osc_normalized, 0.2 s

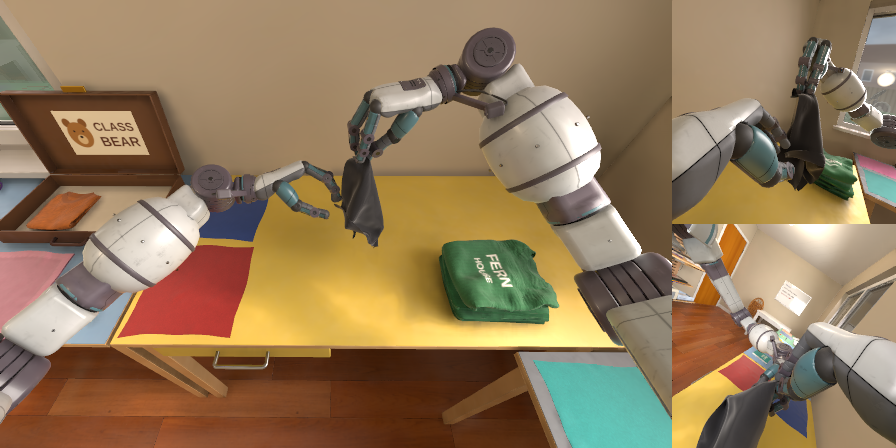R 678 -53 1106, -8 46 -88, -15 87 47, 0, tips 20 47 154, 30 62 155, 6 59 154. L 672 19 972, -28 -80 -53, -70 55 -46, 26, tips 21 -35 153, 30 -81 155, 6 -81 154. Base. Head 0 48. Camera 202 0 1424, 67 0 -74, 0 -100 0

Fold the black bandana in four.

[0.000, 0.000, 0.000, 0.000, 0.000, 0.000, 1.00, 0.000, 0.000, 0.000, 0.000, 0.000, 0.000, 0.000, 0.000, 0.000, -0.019, -0.037, -0.028, 0.000, 0.000, 0.000, 0.56, 0.000, 0.000, 0.000, 0.000, 0.000, 0.000, 0.000, 0.000, 0.000, 0.000, 0.000, 0.000, 0.000, 0.000]
